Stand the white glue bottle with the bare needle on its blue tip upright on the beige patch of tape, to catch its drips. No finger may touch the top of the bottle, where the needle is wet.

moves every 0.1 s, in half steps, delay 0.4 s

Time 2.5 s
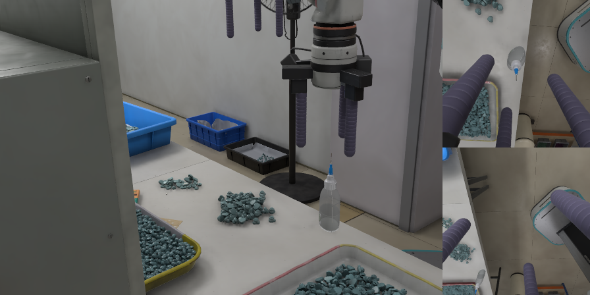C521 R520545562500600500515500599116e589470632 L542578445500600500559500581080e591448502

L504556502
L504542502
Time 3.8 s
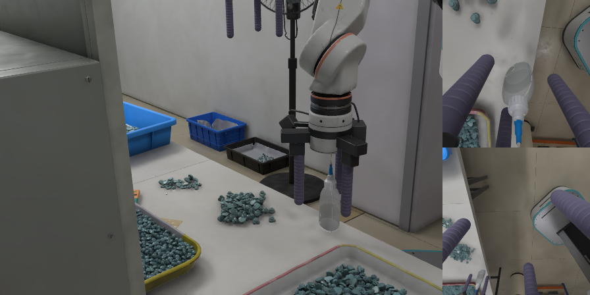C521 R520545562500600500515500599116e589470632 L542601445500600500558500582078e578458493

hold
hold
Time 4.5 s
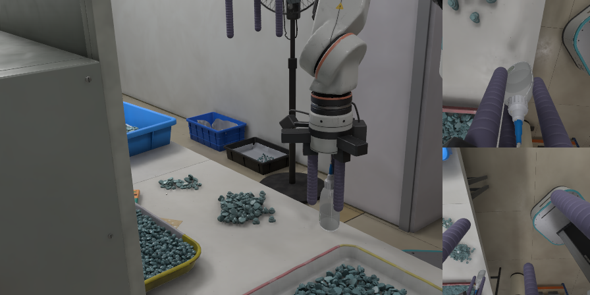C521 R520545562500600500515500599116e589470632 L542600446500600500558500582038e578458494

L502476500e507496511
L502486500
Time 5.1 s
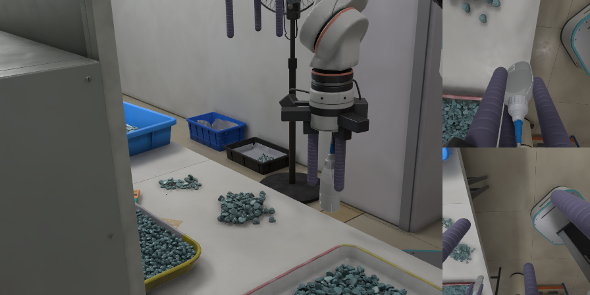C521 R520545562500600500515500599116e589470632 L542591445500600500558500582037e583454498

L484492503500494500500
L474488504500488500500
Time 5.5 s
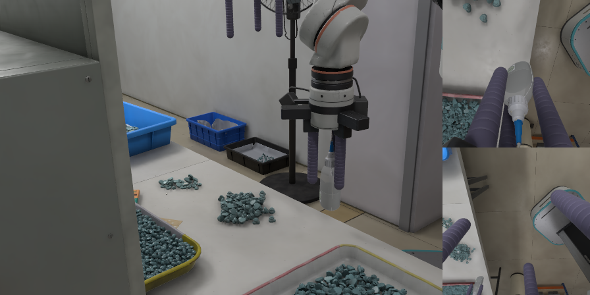C521 R520545562500600500515500599116e589470632 L540590446500600500557500582037e583454498

L443486508500470502500e471528520
L437490508500466500500e464536522
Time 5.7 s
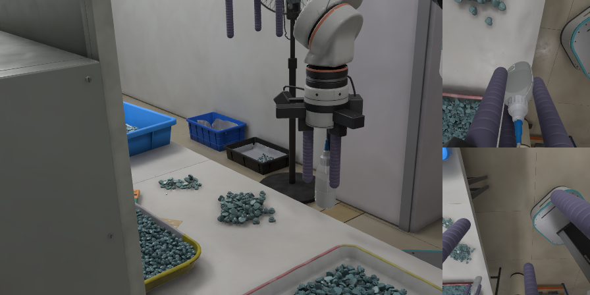C521 R520545562500600500515500599116e589470632 L538589446500600500554500584037e582455499

L433494510500464500500e465538516
L431496509500464500500e465540510
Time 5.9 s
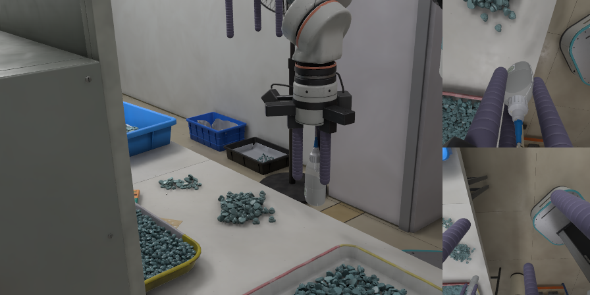C521 R520545562500600500515500599116e589470632 L531588447500600500543500590037e580457501

L431496509500464502500e466540506
L431496509500462502500
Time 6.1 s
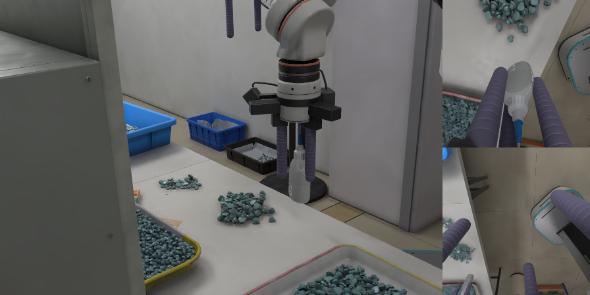C521 R520545562500600500515500599116e589470632 L523587447500600500530500595037e577460504

L431496509500462502500
L431496507500462502500
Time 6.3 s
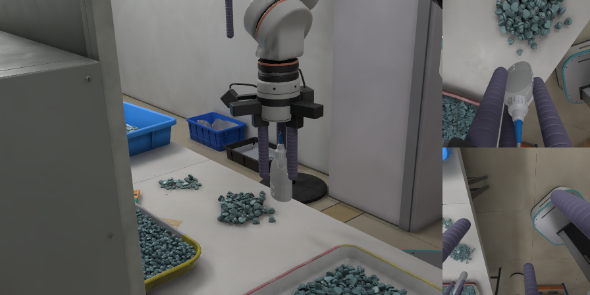C521 R520545562500600500515500599116e589470632 L517587448501600500520500598037e573464505

L431498507500462500500
L431498509500464500500e466550494
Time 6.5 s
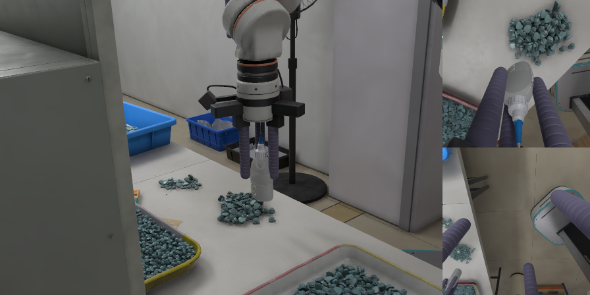C521 R520545562500600500515500599116e589470632 L509587449500600500505500600037e570468505

L431496509500464502500e468550494
L431496509500462502500
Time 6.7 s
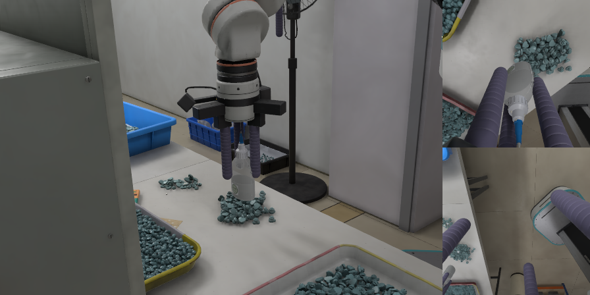C521 R520545562500600500515500599116e589470632 L501587450500600500491500600037e567472505

L433498510500462502500
L439506508500466502500
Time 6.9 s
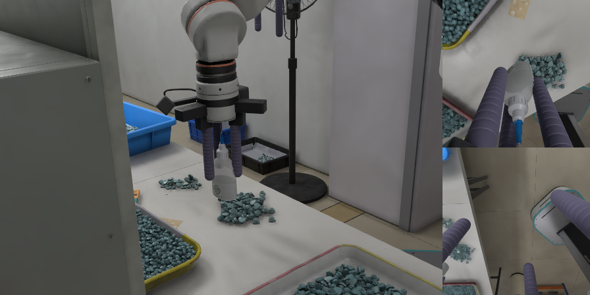C521 R520545562500600500515500599116e589470632 L493587451501600500477500597037e563477504

L445514508500470502500
L459526507500476502500
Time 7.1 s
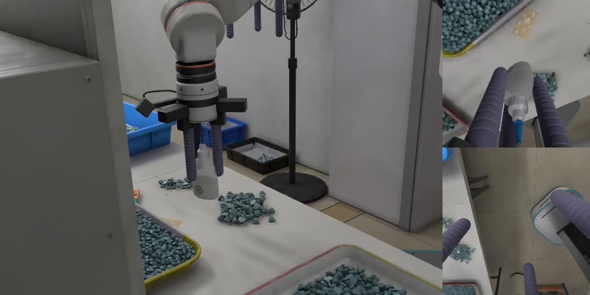C521 R520545562500600500515500599116e589470632 L485587452501600500463500593037e560482502

L474532506500482502500
L488532503500488502500
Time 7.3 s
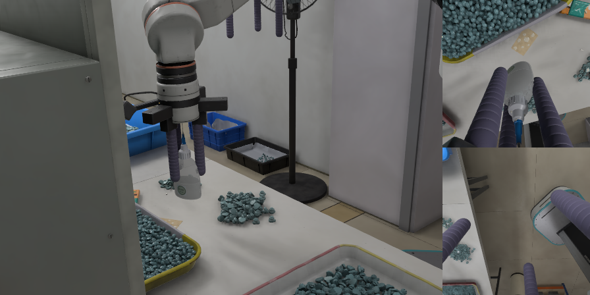C521 R520545562500600500515500599116e589470632 L476588452501600500448500586037e557487499

L498528502500494502500
L502522500
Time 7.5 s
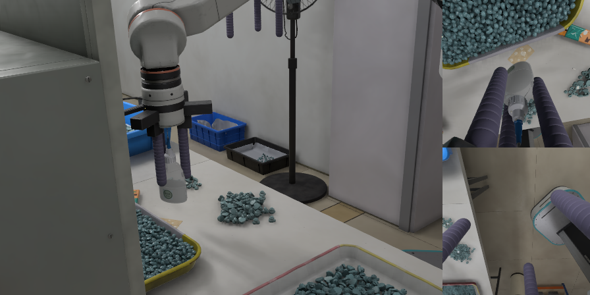C521 R520545562500600500515500599116e589470632 L473590453501600500443500582037e555493497

L502518500e492526499
L502512502
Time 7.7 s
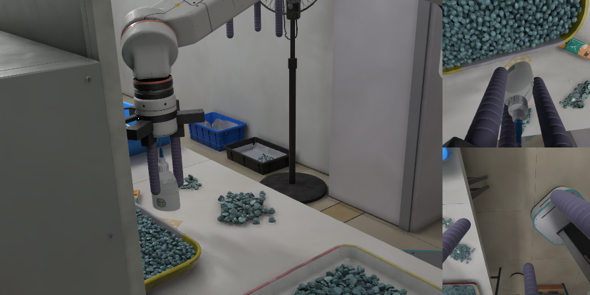C521 R520545562500600500515500599116e589470632 L471595453500600500438500579037e553496496

L502508502
L504504502
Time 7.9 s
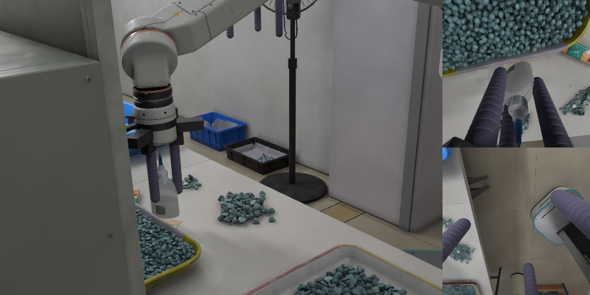C521 R520545562500600500515500599116e589470632 L471598453500600500438500578037e553498496

hold
hold
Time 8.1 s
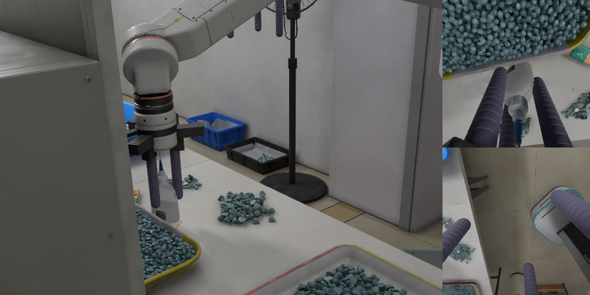C521 R520545562500600500515500599116e589470632 L471599453500600500438500578037e552499496

hold
L502498502500500500533
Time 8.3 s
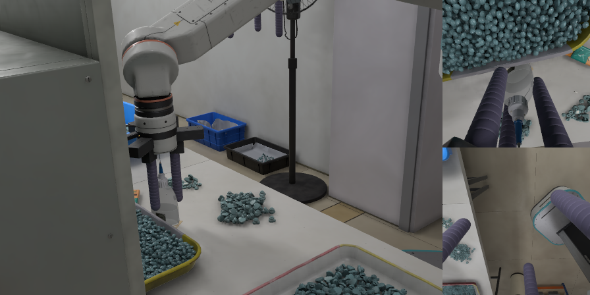C521 R520545562500600500515500599116e589470632 L471600453500600500438500578038e552500496

hold
hold
hold
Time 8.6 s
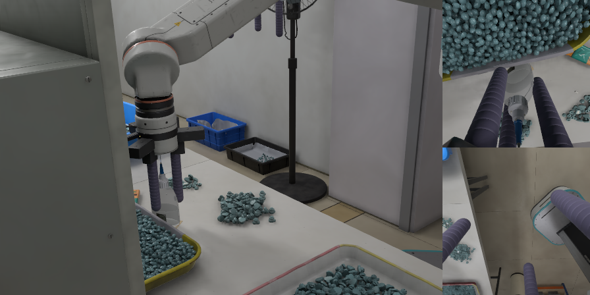C521 R520545562500600500515500599116e589470632 L471600453500600500438500578037e552500496

hold
hold
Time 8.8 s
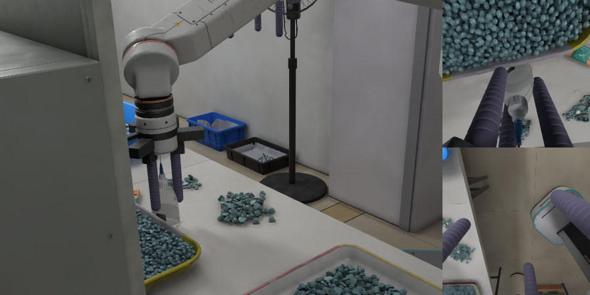C521 R520545562500600500515500599116e589470632 L471600453500600500438500578056e552500496

L504488502
L504472502
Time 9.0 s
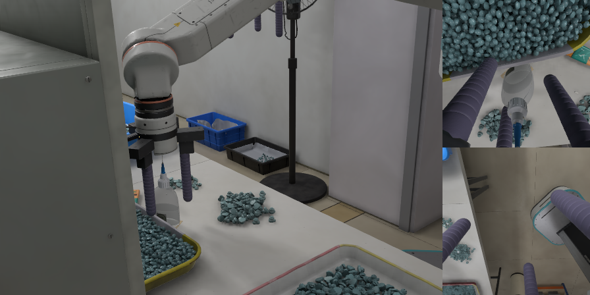C521 R520545562500600500515500599116e589470632 L471601453500600500438500578071e552500496

L502450502
L502426500
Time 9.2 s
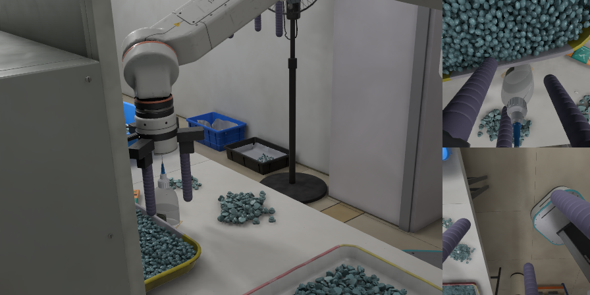C521 R520545562500600500515500599116e589470632 L471600453500600500438500578071e552500496

L504408500
L504398502e512466497
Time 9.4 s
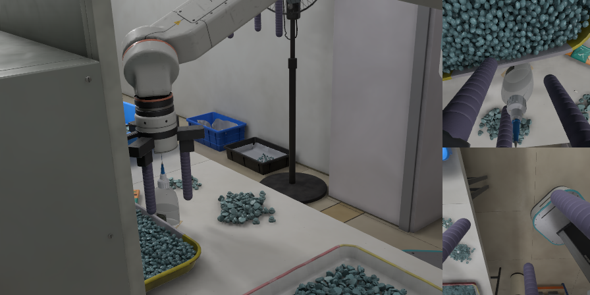C521 R520545562500600500515500599116e589470632 L471597453500600500438500578071e553498497

L510398505e516464503
L522404505e522456507
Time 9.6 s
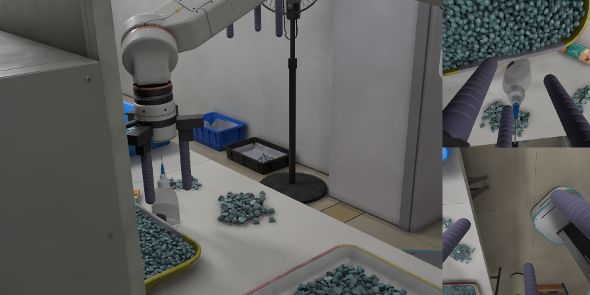C521 R520545562500600500515500599116e589470632 L471588453500600500438500578071e554494496

L534420508
L539438511
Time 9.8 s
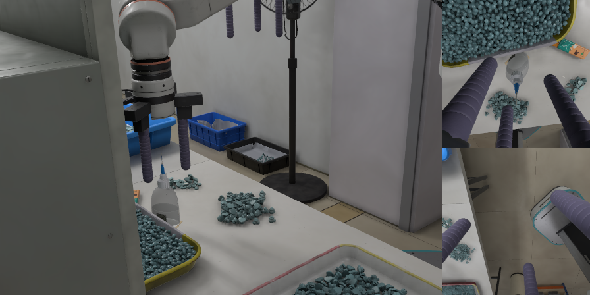C521 R520545562500600500515500599116e589470632 L471576453499600500438499578071e556489497

L536456508
L528470506
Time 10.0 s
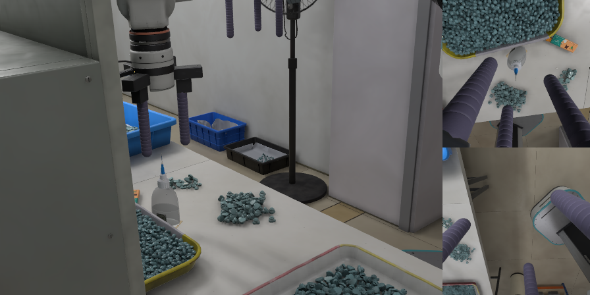C521 R520545562500600500515500599116e589470632 L474567454499600500438499578071e559483498

L518484505
hold
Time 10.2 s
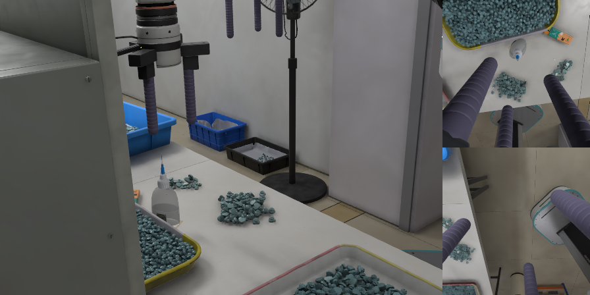C521 R520545562500600500515500599116e589470632 L477562455499600500438499578071e563477500

hold
hold
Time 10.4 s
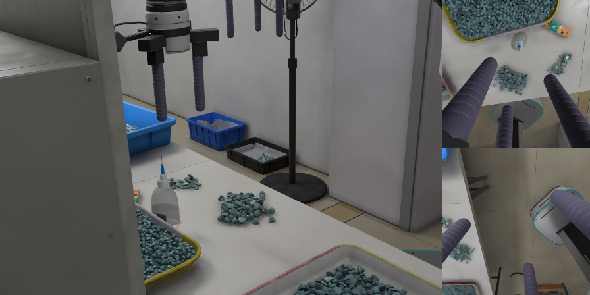C521 R521545562500600500515500599116e589470632 L480558455499600500438500578071e565474502

hold
hold
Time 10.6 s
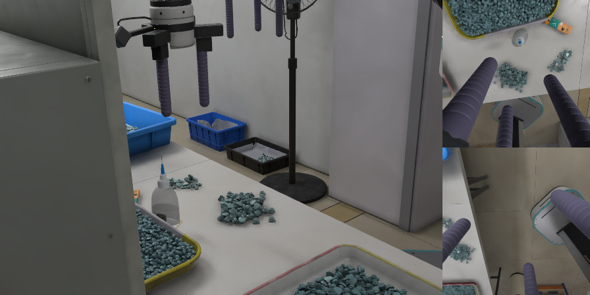C521 R520545562500600500515500599116e589470632 L481558455500600500438500578071e566473502

hold
hold
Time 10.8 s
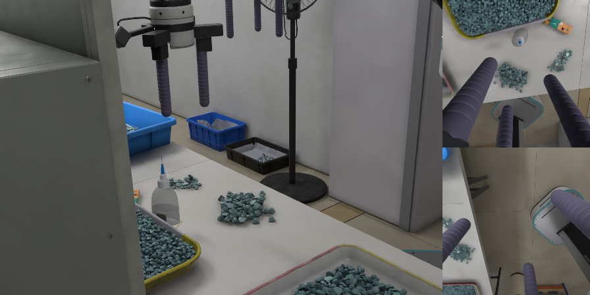C521 R520545562500600500515500599116e589470632 L480558455500600500438500578071e565473502

hold
hold
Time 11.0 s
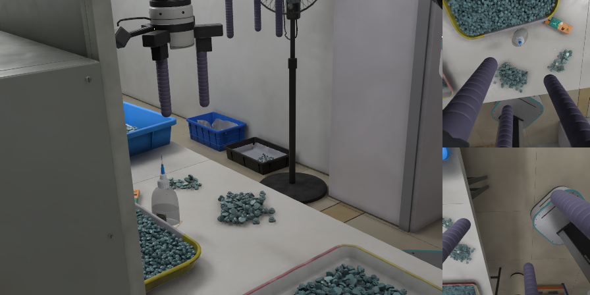C521 R520545562500600500515500599116e589470632 L480558455500600500438500578071e565473502

hold
hold
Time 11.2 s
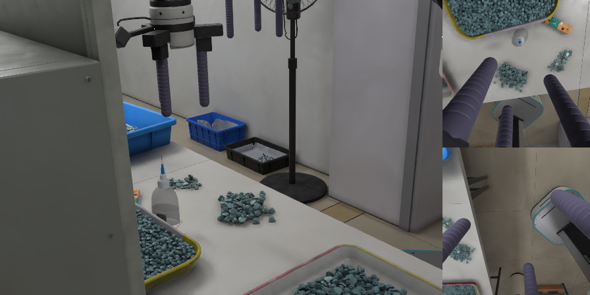C521 R520545562500600500515500599116e589470632 L480558455500600500438500578071e565473502

hold
hold
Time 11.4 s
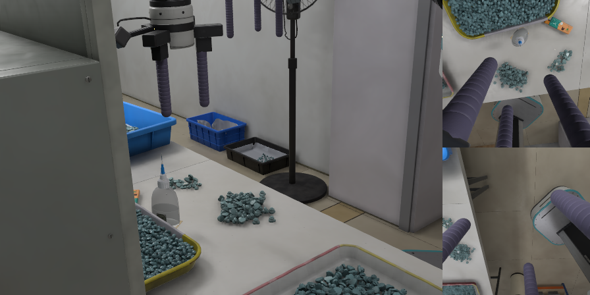C521 R520545562500600500515500599116e589470632 L480558455500600500438500578071e565473502

done
